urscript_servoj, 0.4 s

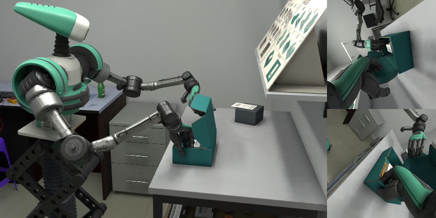R joints 46 27 -26 90 67 -84 -66, 561 -127 53, 29 0 -96, 1 100 0, 6, tips 15 34 124, 21 55 125, 4 55 125, -12 54 122, -27 52 109. L joints 53 38 -35 82 103 -57 -129, 643 121 139, 81 -40 -43, 46 89 4, 62, tips 15 -8 124, 21 -85 125, 4 -86 125, -13 -85 122, -27 -88 110. Torso joints 256. Base. Camera 721 -1409 636, -17 94 -30, 98 18 -1
servoj([0.8019, 0.4732, -0.4465, 1.5653, 1.1739, -1.4708, -1.1488]) # right
rq_move(240) # right
set_thumb([0.015, 0.034, 0.124]) # right
set_index([0.021, 0.055, 0.125]) # right
set_middle([0.004, 0.055, 0.125]) # right
set_ring([-0.012, 0.054, 0.122]) # right
set_little([-0.027, 0.052, 0.109]) # right
servoj([0.9219, 0.6658, -0.6116, 1.4388, 1.8012, -0.9926, -2.2448]) # left
rq_move(89) # left
set_thumb([0.015, -0.008, 0.124]) # left
set_index([0.021, -0.085, 0.125]) # left
set_middle([0.004, -0.086, 0.125]) # left
set_ring([-0.013, -0.085, 0.122]) # left
set_little([-0.027, -0.088, 0.110]) # left
set_torso([0.256])
set_base([0.000, 0.000, 0.0000])

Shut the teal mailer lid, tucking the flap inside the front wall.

servoj([0.7984, 0.4717, -0.4490, 1.5584, 1.1735, -1.4673, -1.1531]) # right
rq_move(255) # right
set_thumb([0.017, 0.044, 0.122]) # right
set_index([0.021, 0.051, 0.124]) # right
set_middle([0.004, 0.053, 0.124]) # right
set_ring([-0.013, 0.052, 0.121]) # right
servoj([0.9374, 0.6589, -0.6850, 1.4891, 1.6709, -0.8182, -2.0566]) # left
rq_move(90) # left
set_index([0.021, -0.086, 0.125]) # left
set_ring([-0.013, -0.086, 0.122]) # left
set_little([-0.027, -0.087, 0.109]) # left
set_torso([0.257])
set_base([0.000, 0.000, 0.0001])
